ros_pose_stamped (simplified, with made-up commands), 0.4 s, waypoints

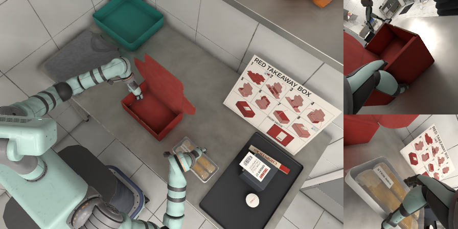R 464 -311 74, -1 -14 -99, 99 -11 0, 81, tips 12 -13 102, 19 93 102, 3 90 105. L 536 127 17, 0 9 -100, 1 100 9, 4, tips 14 -31 104, 19 -47 104, 4 -49 104. Base. Camera 188 -396 1185, 31 25 -92, 65 -76 1
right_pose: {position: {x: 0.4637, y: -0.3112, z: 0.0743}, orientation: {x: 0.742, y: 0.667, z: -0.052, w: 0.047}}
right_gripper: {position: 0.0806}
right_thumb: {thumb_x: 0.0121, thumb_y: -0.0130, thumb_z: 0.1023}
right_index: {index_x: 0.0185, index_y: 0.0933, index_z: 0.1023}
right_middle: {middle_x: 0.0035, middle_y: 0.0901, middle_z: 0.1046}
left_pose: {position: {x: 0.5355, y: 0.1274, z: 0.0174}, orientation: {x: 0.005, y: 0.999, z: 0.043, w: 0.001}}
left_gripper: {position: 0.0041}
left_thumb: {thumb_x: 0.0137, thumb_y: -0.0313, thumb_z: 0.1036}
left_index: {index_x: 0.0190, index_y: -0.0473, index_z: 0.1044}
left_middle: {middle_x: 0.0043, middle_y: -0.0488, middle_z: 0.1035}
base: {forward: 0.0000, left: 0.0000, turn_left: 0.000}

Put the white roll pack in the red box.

right_pose: {position: {x: 0.4789, y: -0.2505, z: 0.1212}, orientation: {x: 0.739, y: 0.670, z: -0.051, w: 0.046}}
right_gripper: {position: 0.0773}
right_thumb: {thumb_x: 0.0123, thumb_y: 0.0113, thumb_z: 0.1071}
right_index: {index_x: 0.0170, index_y: 0.0770, index_z: 0.1071}
right_middle: {middle_x: 0.0033, middle_y: 0.0830, middle_z: 0.1057}
left_pose: {position: {x: 0.5356, y: 0.1275, z: 0.0171}, orientation: {x: 0.006, y: 0.999, z: 0.042, w: 0.001}}
left_gripper: {position: 0.0005}
left_thumb: {thumb_x: 0.0164, thumb_y: -0.0523, thumb_z: 0.0936}
left_index: {index_x: 0.0166, index_y: -0.0344, index_z: 0.0989}
left_middle: {middle_x: 0.0043, middle_y: -0.0459, middle_z: 0.1025}
